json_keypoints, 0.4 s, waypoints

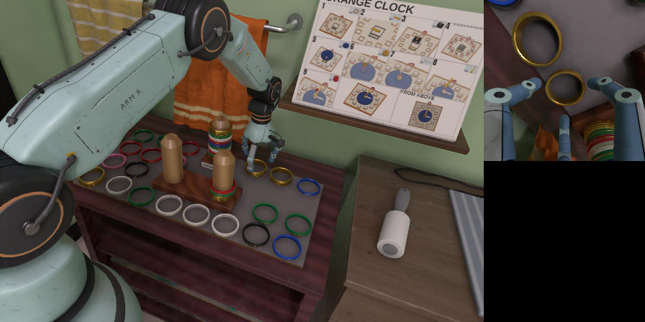R 593 -148 814, 1 -3 -100, -50 87 -3, 81, tips 0 -49 147, 42 24 147, -42 24 147. Base. Camera -165 -337 1411, 75 24 -62, 36 -93 8
{"arm": {"points": [591.3, -145.1, 933.7, 618.1, -192.2, 815.2, 567.7, -104.2, 812.3], "thumb": [0.0, -48.6, 146.6], "index": [42.2, 24.2, 146.6], "middle": [-42.3, 24.4, 146.7]}, "base": [0.0, 0.0, 0.000]}

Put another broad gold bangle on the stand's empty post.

{"arm": {"points": [589.4, -144.2, 909.5, 613.2, -186.3, 790.9, 568.6, -108.4, 788.3], "thumb": [0.0, -42.3, 146.6], "index": [36.8, 20.7, 146.7], "middle": [-36.9, 21.6, 146.8]}}
